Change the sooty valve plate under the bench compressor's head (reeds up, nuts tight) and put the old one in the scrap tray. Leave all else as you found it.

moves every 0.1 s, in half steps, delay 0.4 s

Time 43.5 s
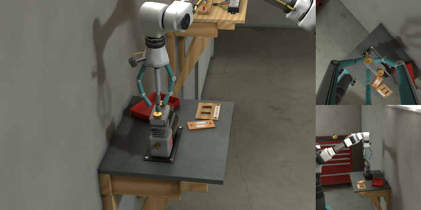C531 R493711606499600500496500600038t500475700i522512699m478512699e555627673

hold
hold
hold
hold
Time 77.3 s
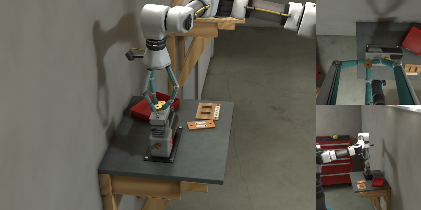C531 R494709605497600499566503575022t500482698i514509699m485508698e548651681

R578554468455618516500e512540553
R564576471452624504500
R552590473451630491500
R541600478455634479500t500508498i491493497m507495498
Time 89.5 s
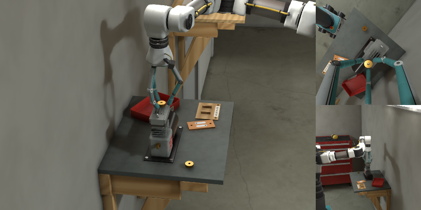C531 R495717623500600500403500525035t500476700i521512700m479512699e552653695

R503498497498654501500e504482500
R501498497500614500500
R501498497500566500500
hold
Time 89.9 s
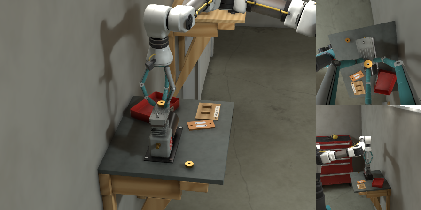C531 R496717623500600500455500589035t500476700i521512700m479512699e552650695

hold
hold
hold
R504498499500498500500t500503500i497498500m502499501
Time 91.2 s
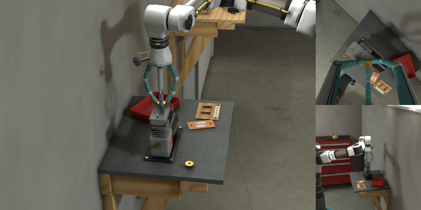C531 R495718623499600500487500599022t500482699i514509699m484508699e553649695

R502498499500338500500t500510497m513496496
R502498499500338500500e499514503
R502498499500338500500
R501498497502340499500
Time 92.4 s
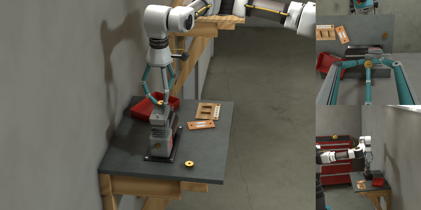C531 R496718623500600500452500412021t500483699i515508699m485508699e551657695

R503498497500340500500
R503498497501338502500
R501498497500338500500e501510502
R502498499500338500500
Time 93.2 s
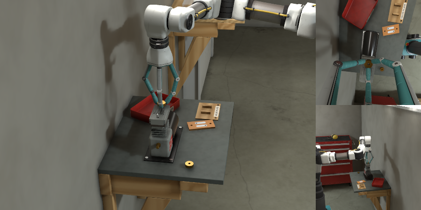C531 R495718623500600500594500465022t500483699i514509699m485509699e551660695

R502498499501388502500t500507497i490492496m511496496
R502498499501434502500t500509497i488492496m512496496
Rt500510497i487491495m513495495
hold
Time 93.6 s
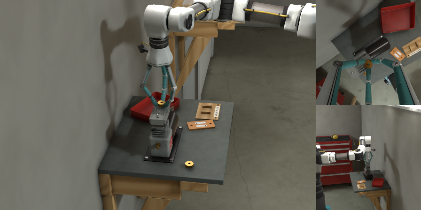C531 R496717623500600500587500549022t500483699i515508699m485509699e550662695

hold
hold
R502496499500510500500t500507498i491493497m510496497
R502496499500526500500t500502499i497498499m503499499
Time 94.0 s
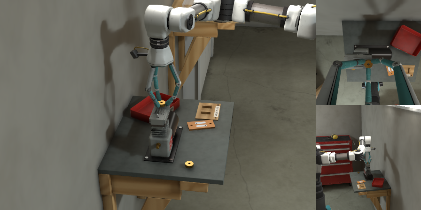C531 R496717623500600500562500578021t500483699i514508699m485509699e550662695

R502496499500566500500t500499500i501500500m499500500e499492498
R501496497500604500500t500499500i501501500m499501500
R501496497500636500500t500499500i501502500m498501500
R503496497500652500500t500498500i502502500m498501500e503490501
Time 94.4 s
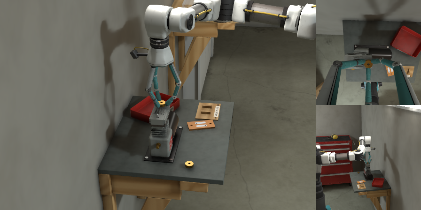C531 R496717623500600500564500577021t500483699i515508699m485509699e550662695

R503498497500658500500
R503498497500660500500m499500500
R504498499500660500500t500498500i502501500m498501500e503488503
R501498497500660500500
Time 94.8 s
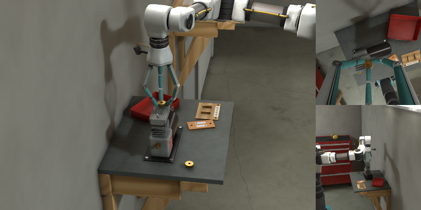C531 R495717623500600500594500534026t500481699i517509699m483510699e551661695

R502498499500660500500i502501500
R501498497500660500500
R501498497500660500500e503490503
R501498497500660500500t500499500
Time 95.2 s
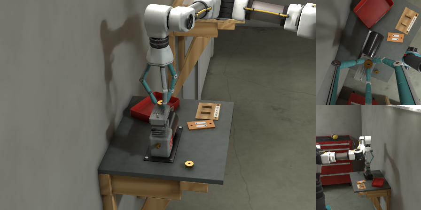C531 R496717623500600500588500452031t500478699i519511699m481511699e551659695

R504496499500662500500
R504498499500662500500e503486501
R504496499500662500500
R501496497500660500500
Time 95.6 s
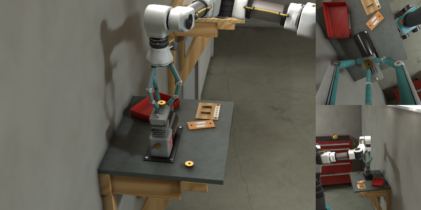C531 R495717623500600500521500402033t500477699i520511699m480512699e551657695

R503498497500660500500
R501500497500660500500e502488499
R501498497500660500500
R503496497501660502500
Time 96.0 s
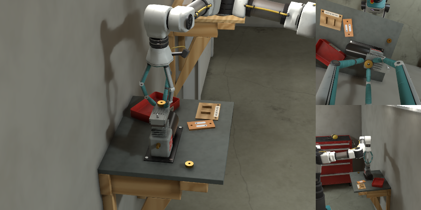C531 R496717623500600500440500420034t500477699i520511699m480512699e551655695

R504496499501660502500e502486499
R502498499500662500500
R502498499500662500500e504482500
R502498499500662500500
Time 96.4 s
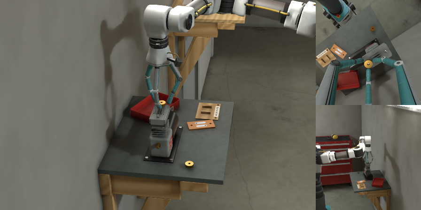C531 R495717623500600500400500493034t500477699i520511699m480512699e552653695

R503498497501660502500
R503498497501652502500e504482499
R501498497501612502500
R501496497498566501500
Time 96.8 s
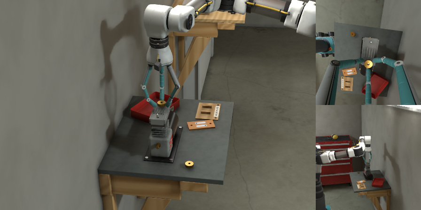C531 R496717623500600500430500571034t500477699i520511699m480512699e552650695

hold
R502498499500510500500
hold
hold
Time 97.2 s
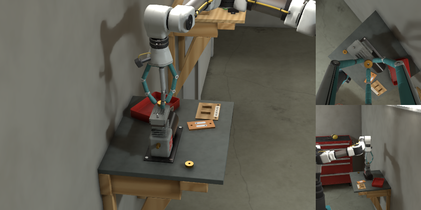C531 R495717623500600501497499600034t500477699i520511699m480512699e553648695

hold
R504498499500496500500t500501500i498499500m501499500
R504498499500494500500t500503500i496498500m503498500
R504498499500490500500
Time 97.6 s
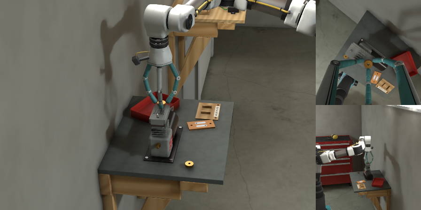C531 R495717623500600500504500600034t500477699i520511699m480512699e553648695

R501500497500480500500t500503501i496498501m503498501
R501500497500442500500t500503501m503498501
R501500497500398500500t500500501i499499500m501500500e496518501
R504498499500364500500t500504498i494496497m506497497
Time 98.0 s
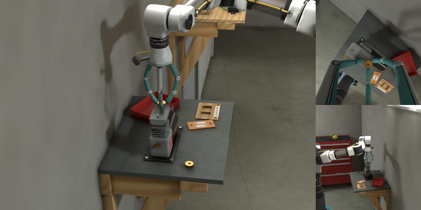C531 R496717623500600500502500600028t500479699i517510699m483510699e553648695

R504498499500348500500t500506497i491494496m510495496e496518501
R503498497500342500500t500507498i491493497
R503496497500340500500i492493497
R503496497500338500500e495518498
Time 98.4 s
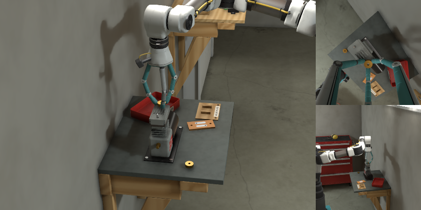C531 R495718623500600500461500592023t500481700i514509700m484509699e553650695

R503496497500338500500t500506498i491492496m509495497
R504496499500338500500m508495497
R504496499500340500500e499514503
R504496499500340500500m509495497
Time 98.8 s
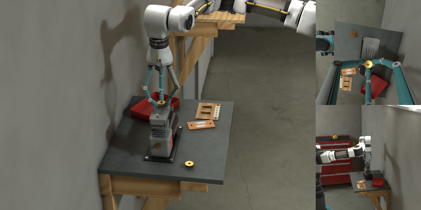C531 R495718623500600500405500532021t500482699i514510699m486508699e552653695

R504496499501340502500t500507498i490490496m510494497
R504496499501338502500t500508497i488490495m512493496
R502496499501338502500t500507498i490490496m510494497e498514501
R502496499502338499500t500505499i492492497m508496498
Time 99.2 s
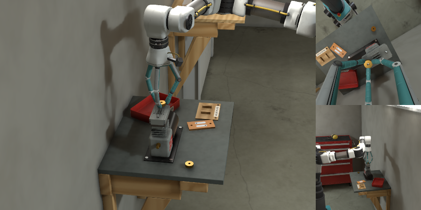C531 R495718623500600500414500449021t500483699i514510699m486508699e552655695

R502496499502340499500t500506498i491491496m509495497
R502498499502340499500t500508498i489490495m511494496e496514495
R502498499500340500500t500509497i488489494m512493495
R502496499500338500500t500505498i492491496m508495497e501510502
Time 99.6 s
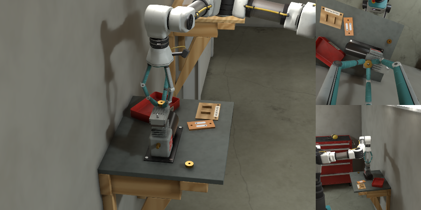C531 R496717623500600500483500402021t500482699i514509699m486508699e551657696

R502496499500338500500t500506498i491490496m509494497
R502496499501338502500t500508498i489490495m510494496
R500496500501338502500t500509498i488489495m512493496e497512497
R500496500501340502500
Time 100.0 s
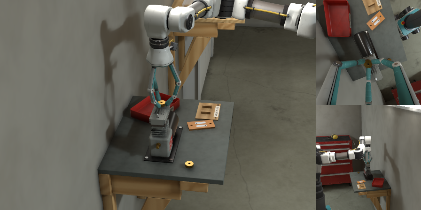C531 R496718623500600500563500422021t500482699i514509699m486508699e551659695

R500496500500340500500e500504500
R501496497500340500500
R501496497500346500500
R501498497500386500500
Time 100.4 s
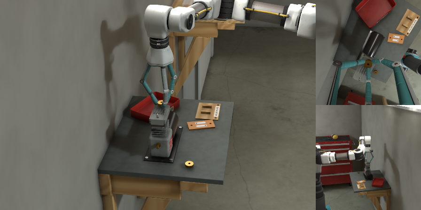C531 R496717623500600500600500497021t500483699i513509699m486509699e551661695

R501498497501432502500
Rt500505498i493491497m508496497
Rm509495497
Rt500507498i491490496m510494496
